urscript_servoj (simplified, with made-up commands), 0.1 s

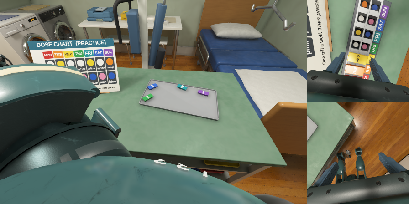R joints 134 45 -104 109 -56 97 -118, 375 -180 345, 0 0 -100, 0 -100 0, 110. L joints 95 124 -108 52 -74 84 -127, -8 750 60, 12 -16 -98, -80 -60 0, 68. Torso joints 371. Base. Head 45 47. Camera 86 56 499, 48 48 -73, 71 -71 0
right: servoj([2.3378, 0.7829, -1.8199, 1.8952, -0.9701, 1.6956, -2.0600])
right: rq_move(0)
left: servoj([1.6622, 2.1559, -1.8849, 0.8989, -1.2927, 1.4724, -2.2141])
left: rq_move(97)
set_torso([0.371])
set_base([0.000, 0.000, 0.0000])
set_head([0.7831, 0.8182])

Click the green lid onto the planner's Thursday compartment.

right: servoj([2.3388, 0.7822, -1.8191, 1.8929, -0.9688, 1.6975, -2.0608])
left: servoj([1.6149, 2.2175, -1.8437, 1.0956, -1.3135, 1.4170, -1.9753])
set_torso([0.370])
